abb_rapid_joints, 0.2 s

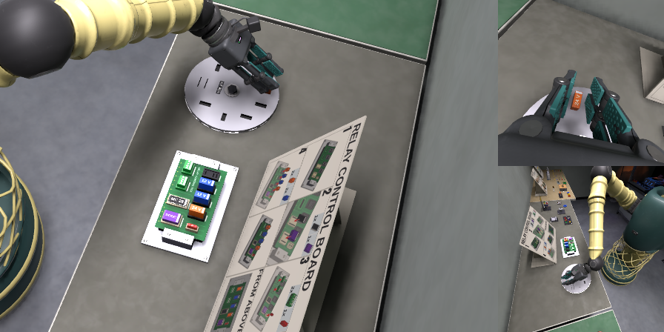R joints 124 0 43 94 71 56 115, 890 83 60, 73 -19 -66, -25 -97 0, 27. Torso joints 530. Camera 765 -838 1296, 6 49 -87, 100 2 8
MoveAbsJ [124.3,0.4,42.8,93.5,71.1,56.0,115.4], vmax, fine, tool0;
g_MoveTo 26.9;
Set_torso [530.2];

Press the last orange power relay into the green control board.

MoveAbsJ [123.8,0.2,42.6,93.4,70.5,56.0,115.9], vmax, fine, tool0;
